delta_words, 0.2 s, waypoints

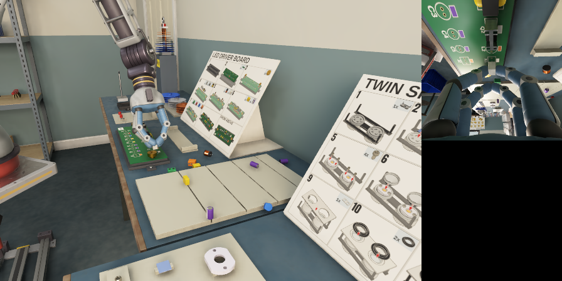R -154 283 705, 21 87 -45, 91 0 40, 7, tips 18 -11 146, 18 13 146, -18 4 146, -18 -6 146. Base. Camera 339, 0 37 93, 100 0 0

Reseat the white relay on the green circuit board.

R down 2 close 7t500514494i500480491m500480489r500519489 B500500500
